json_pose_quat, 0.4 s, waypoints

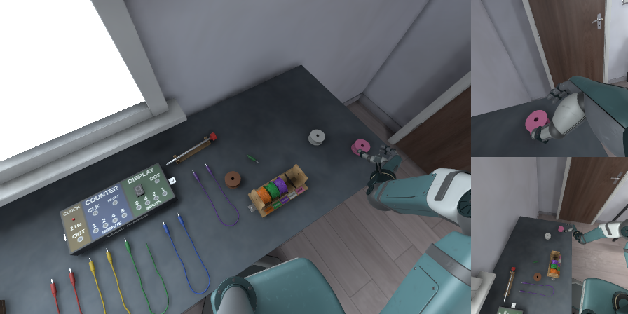R 535 429 62, 14 83 -54, 99 -16 0, 68, tips 15 5 125, 21 88 126, 4 88 125. Base. Head 72 63. Camera -40 233 735, 14 43 -89, 95 -32 0
{"arm": {"position": [0.535, 0.429, 0.062], "rotation": [0.311, -0.670, -0.567, -0.365], "gripper": 0.068, "thumb": [0.015, 0.005, 0.125], "index": [0.021, 0.088, 0.126], "middle": [0.004, 0.088, 0.125]}, "base": [0.000, 0.000, 0.000], "head": [1.250, 1.101]}

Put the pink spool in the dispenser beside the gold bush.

{"arm": {"position": [0.541, 0.462, 0.022], "rotation": [0.316, -0.659, -0.578, -0.363], "index": [0.021, 0.089, 0.126]}, "head": [1.249, 1.101]}
